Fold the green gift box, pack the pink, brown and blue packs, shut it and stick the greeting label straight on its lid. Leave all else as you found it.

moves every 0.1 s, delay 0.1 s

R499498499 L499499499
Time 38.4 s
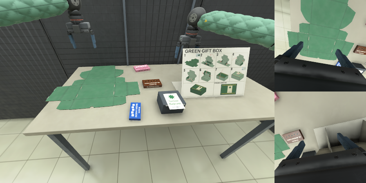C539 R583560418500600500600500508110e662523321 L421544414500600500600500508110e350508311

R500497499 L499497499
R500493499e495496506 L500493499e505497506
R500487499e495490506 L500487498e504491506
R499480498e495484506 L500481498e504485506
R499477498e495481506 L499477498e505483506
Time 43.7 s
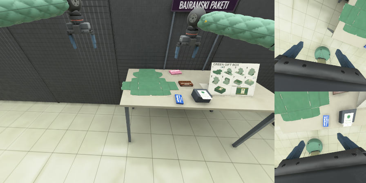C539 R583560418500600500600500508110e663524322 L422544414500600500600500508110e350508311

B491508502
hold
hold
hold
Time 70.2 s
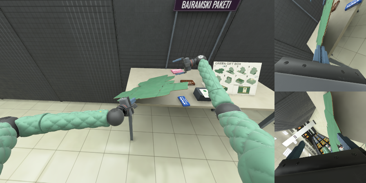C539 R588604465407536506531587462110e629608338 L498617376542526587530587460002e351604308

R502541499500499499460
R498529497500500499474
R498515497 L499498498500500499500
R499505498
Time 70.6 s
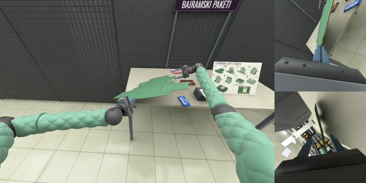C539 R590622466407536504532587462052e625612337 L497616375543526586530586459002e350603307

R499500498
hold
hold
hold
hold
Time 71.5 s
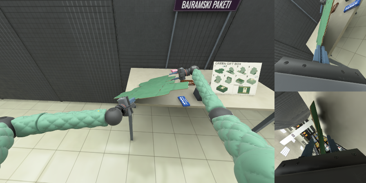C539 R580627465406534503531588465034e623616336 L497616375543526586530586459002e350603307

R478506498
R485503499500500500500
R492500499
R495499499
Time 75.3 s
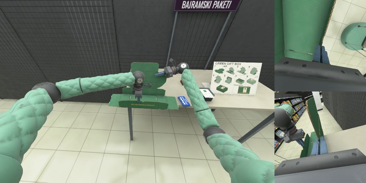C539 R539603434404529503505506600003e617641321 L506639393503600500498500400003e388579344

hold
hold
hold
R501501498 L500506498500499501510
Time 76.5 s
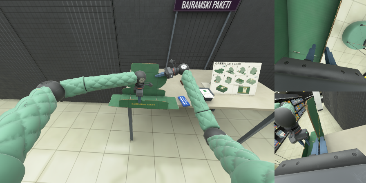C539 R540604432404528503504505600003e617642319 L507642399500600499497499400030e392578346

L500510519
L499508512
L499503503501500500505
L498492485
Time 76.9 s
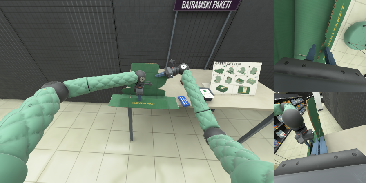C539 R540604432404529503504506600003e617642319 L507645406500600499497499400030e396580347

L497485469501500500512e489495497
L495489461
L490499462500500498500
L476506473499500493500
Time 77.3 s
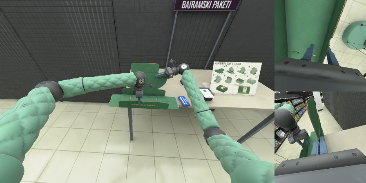C539 R540603432404528502504506600003e617642319 L506642394500600501497501400042e391578345

L460510485499500488500
L449511494499500484500
L445511499499500483500e441518456
L450508504499500484500e452513460
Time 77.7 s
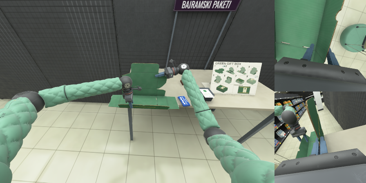C539 R540603432404529502504506600003e617642320 L490646388518598499497500400042e371585333

L457504509500500486500
L473499519500500492500
L489494528500500497497
L505492532
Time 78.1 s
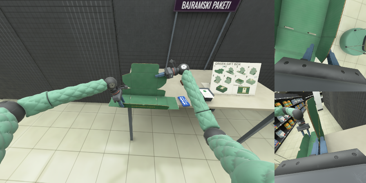C539 R540604432404529502504505600003e618642320 L475648395534594499497500400042e355589319

L513493531
L522493525e529499524
L529494518e531499524
R499504498 L533494508
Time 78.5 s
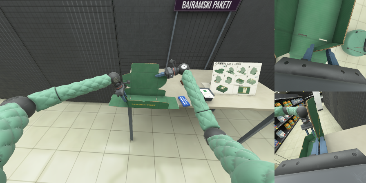C539 R540603432404529502504506600003e618642319 L480645406534594498496500400042e363588326

L536495499
L534500489
L530504483
L525508478
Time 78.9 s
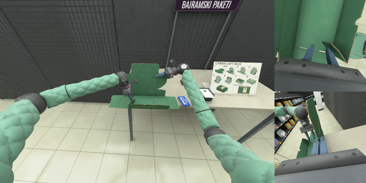C539 R540604432404529501503506600003e617641320 L493645406534594499497500400039e372588332

L520509476
L511508481e505506501
L503503491
L490492508
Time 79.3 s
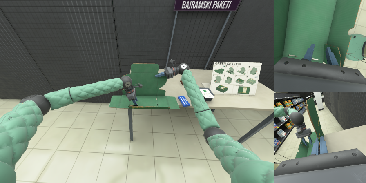C539 R540604432404529501503506600003e617641320 L501649398534594499497500400039e375591333

L479484521
L469485525
L463492520
L463499509
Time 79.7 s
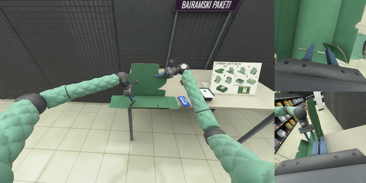C539 R540604432404529501503506600003e617641320 L492644405534594499497500400039e372588332

L466503501e483500488
L475504497
L485502498
L494500499
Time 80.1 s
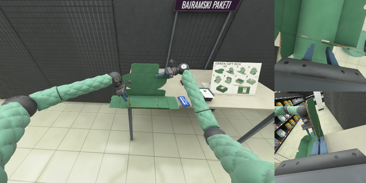C539 R540604432404529501503506600003e618642320 L480646406534594499497500400039e364588327

L498499499
L500499499
hold
L497498502500500499485
L480495513500499492500
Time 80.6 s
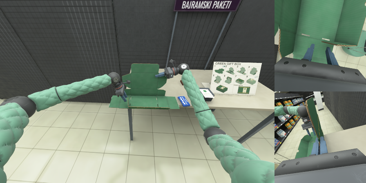C539 R540604432404529501503506600003e617641320 L479646406534594499497500400039e363588326

R499505499 L462491527499499485471
L456490536499499482500
R499506499 L467489540500499483488e501513496
R500507500 L487490547500499485500e519512511
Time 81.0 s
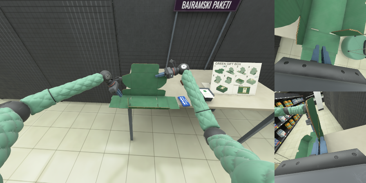C539 R540604432404529501503506600003e617642320 L468644414547588499498500400010e357591321

L506490551500499487500e535511524
L521501540500500491500
L525512524500500495500
L524519506501499498500
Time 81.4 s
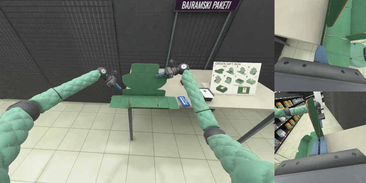C539 R540604432404529501503506600003e618641320 L466641436565576498498499400000e367595327

R499507498 L520519493501496501500
L512512481500490504500
L504504474500484506500
L503500472499478507500e476491486
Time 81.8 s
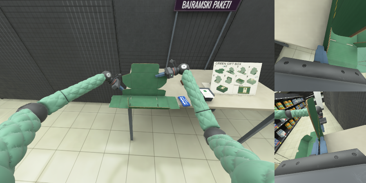C539 R540604432404529501503506600003e617642319 L474648434565576503505499400000e369599326

L507499473498474506500e481488490
L512498477498472506500
L515498481498472506500
L517498485497472505500
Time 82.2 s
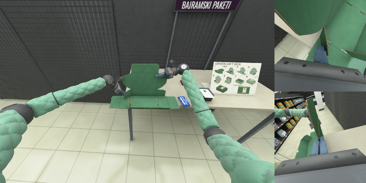C539 R540604432404528500502506600003e618642320 L476649424553582523540500408000e360594321

L517498489496472504500
L518498492496471503500
L518499495497472502500
L520499497497472502500
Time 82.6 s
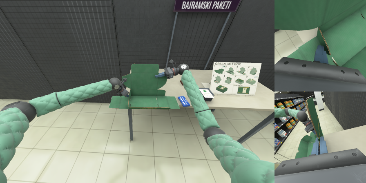C539 R540604432404528500502506600003e617642320 L483649420535586537573500432000e363594324

L520499499496472502500
L522499503496471502500e539507523
L523499507496472502500
L523499514497479501500
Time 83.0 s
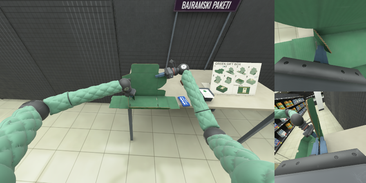C539 R540604432404528501502506600003e617642320 L490649419518589543593500462000e375597331

L522499518497486500500
L514499515498492500500
L505499506499498500500
L488498490501505500500
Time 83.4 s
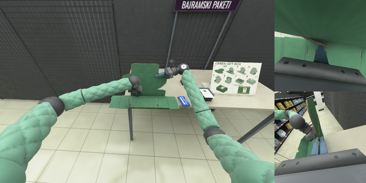C539 R540604432404528501503506600003e617642320 L500649426504591542599500490000e389598338

L475498477502511500500e466498484
L468498478502519499500
L469498487503525498500
L470499498504522498500
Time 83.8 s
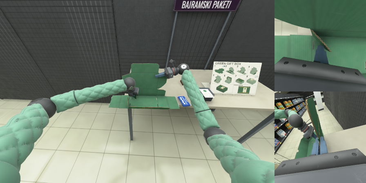C539 R540604432404529501503506600003e617642320 L492648420511590542597500475000e377597333

L472500504504516498500
L479499504503511499500
L487499502502506499500
L494499501501503499500
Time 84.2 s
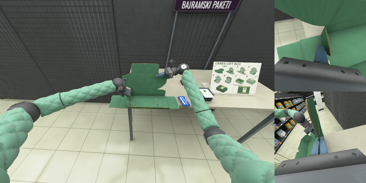C539 R540604432404529501503506600003e618642320 L481648420524587543587500451000e364595325

hold
hold
hold
hold
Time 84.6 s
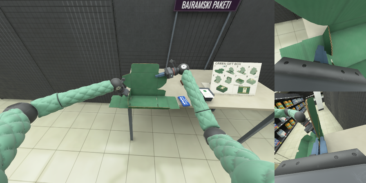C539 R540604432404529501503506600003e617641320 L479648421526587543586500449000e363595324

hold
hold
L501499499
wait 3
L486496481501495491500e479506479
L471494462501489481500e456513454
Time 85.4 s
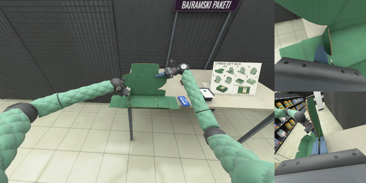C539 R540604432404529501503506600003e617641320 L480648421526587543586500449000e363595324

L461493453500486476500e446516438
L463493453500486475500e451517435
L468494460501487475500e459513438
L471498464501487475500
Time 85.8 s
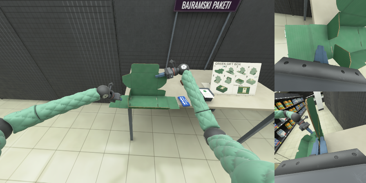C539 R540604432404529501503506600003e618642320 L467646404542576550590473465000e343601301

L477501474500487475500
L481504482500487476500
L483506487500486476500
L484507488501486476500e494523459
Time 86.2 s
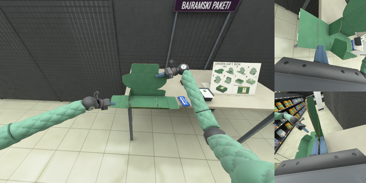C539 R540604433404529501503506600003e618642320 L458646393555560558582446479000e331606277

L486507488501487477500e497521464
L487506489501488478500e501524466
L488507491501488480500e505529466
L489512492501489482500e511535466
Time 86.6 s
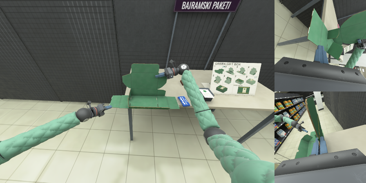C539 R540604433404529501503506600003e618642321 L450649388559538571559419494000e329615260

L491520496500492487500e515535474
L496528501500496493500e515529487
L501526511e515520504
L506516520
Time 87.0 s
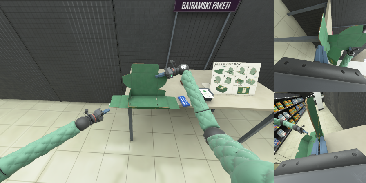C538 R540604433404529501503506600003e618642321 L446657387557526578543410499000e334627249

L508506526
L509501528
L507489522
L506474510500500500510
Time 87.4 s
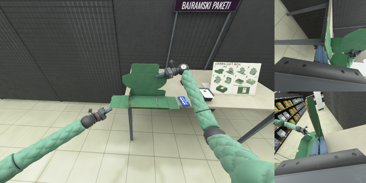C539 R540604433404529501503506600003e618642321 L448662397557526578542409499000e338631257

L503466500497500502507
L504466498492499506507
L505471499486498510500
L507477498481498513514e494462540
